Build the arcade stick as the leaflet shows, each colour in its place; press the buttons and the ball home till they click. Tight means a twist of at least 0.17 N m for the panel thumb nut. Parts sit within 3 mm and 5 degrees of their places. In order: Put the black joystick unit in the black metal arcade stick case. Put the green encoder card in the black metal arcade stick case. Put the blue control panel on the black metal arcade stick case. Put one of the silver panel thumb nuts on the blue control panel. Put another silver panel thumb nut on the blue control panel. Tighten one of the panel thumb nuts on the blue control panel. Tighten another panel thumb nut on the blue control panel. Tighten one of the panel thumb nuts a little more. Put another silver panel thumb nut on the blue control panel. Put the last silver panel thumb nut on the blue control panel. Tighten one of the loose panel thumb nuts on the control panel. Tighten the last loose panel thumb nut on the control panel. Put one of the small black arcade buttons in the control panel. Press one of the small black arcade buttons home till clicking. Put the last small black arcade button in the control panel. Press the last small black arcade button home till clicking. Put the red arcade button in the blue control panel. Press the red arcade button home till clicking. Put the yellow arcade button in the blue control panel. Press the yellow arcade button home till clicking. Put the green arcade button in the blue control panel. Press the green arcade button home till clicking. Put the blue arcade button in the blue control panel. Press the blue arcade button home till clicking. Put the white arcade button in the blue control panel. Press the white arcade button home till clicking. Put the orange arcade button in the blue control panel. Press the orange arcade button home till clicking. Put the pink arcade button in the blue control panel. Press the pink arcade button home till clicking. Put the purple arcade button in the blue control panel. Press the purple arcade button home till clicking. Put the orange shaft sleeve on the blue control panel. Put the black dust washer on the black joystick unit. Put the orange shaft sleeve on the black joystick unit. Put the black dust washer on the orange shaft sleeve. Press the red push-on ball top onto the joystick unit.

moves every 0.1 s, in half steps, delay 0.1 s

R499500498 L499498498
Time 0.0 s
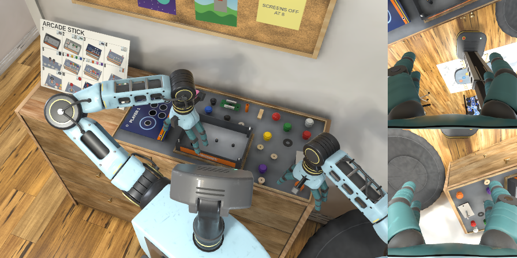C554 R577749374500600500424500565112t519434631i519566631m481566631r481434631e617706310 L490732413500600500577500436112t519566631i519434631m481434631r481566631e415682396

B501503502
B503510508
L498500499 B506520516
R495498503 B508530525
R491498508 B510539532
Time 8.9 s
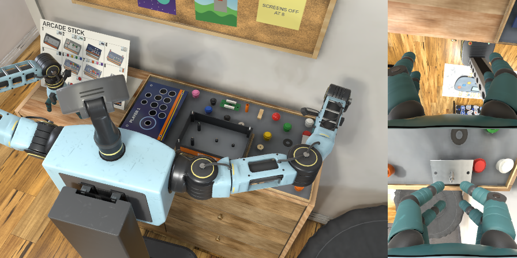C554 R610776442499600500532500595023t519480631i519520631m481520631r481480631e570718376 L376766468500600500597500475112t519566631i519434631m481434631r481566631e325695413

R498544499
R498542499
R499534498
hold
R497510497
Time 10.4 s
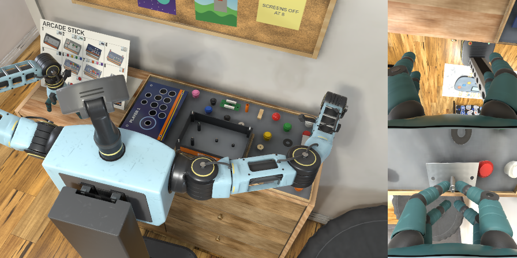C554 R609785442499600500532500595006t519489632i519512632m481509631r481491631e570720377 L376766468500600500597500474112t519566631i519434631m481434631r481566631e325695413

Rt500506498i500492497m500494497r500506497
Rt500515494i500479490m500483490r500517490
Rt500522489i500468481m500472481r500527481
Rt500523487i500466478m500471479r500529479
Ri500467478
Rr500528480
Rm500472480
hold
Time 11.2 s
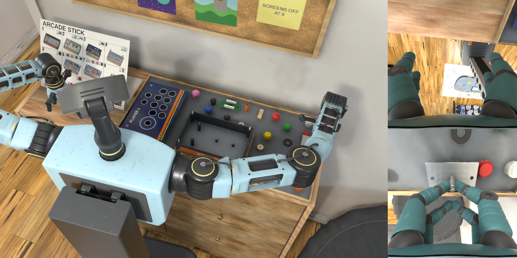C554 R609785442499600500532500595002t519491630i519509631m481505630r481495630e570720377 L377766468500600500597500474112t519566631i519434631m481434631r481566631e325695413

hold
R498480499
R498458499
R494430500
R484412499 L497500497
R451414502
R416426509
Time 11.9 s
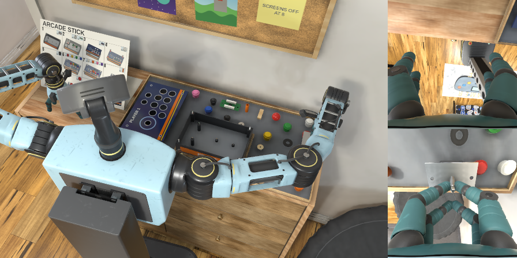C554 R609777443499600500532500595002t519491630i519509631m481505630r481495630e570718376 L377766468500600500597500475112t519566631i519434631m481434631r481566631e325695413

R383444514
R364458516
R355466518e500488485 Le499504502
R351470519
R349472518499502502500
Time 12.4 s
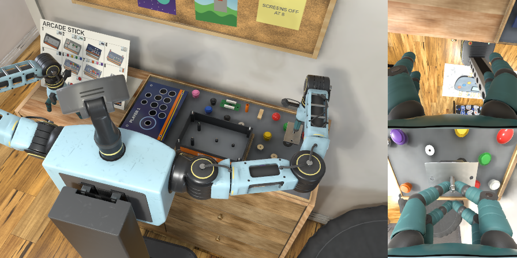C554 R589766445501600501532499595002t519491630i519509631m481505630r481495630e571716371 L376766468500600500597500475112t519566631i519434631m481434631r481566631e325695413

R349472518
R349472518
R349472518
R349474518
R349474518499502502500
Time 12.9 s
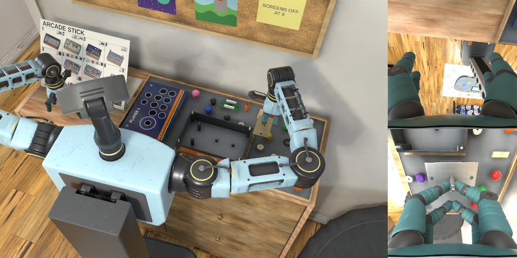C554 R561761449501600500533499595002t519491630i519509631m481505630r481495630e571715373 L376766468500600500597500474112t519566631i519434631m481434631r481566631e325695413

R349474518e486484569
R349472518e482480574
R349472518e476478583
R351472519e467476590
R351474519
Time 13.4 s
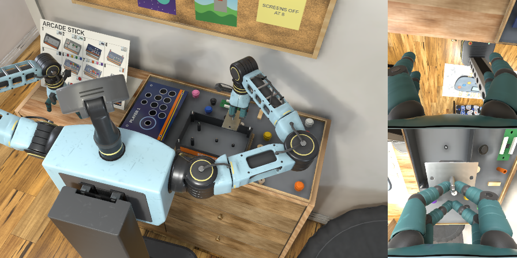C554 R533756453501600500534499594002t519491630i519509631m481505630r481495630e568712386 L376766468500600500597500474112t519566631i519434631m481434631r481566631e325695413

R353478517499502502500
R366506515
R386540510
R423582507
R458610502
